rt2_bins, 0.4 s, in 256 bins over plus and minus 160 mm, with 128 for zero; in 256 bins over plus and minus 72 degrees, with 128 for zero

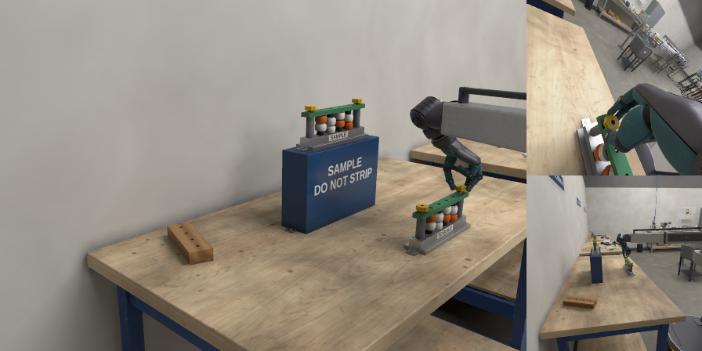R 708 -293 121, 2 -1 -100, -63 -77 -1, 23, tips 15 29 122, 24 67 123, 6 67 123, -8 29 64, -17 31 56. Base. Camera -79 921 526, 79 -55 -27, -58 -82 0

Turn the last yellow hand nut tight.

0 128 128 128 127 128 112 184 128 124 128 128 132 128 128 130 128 128 128 128 128 128 128 128 128 128
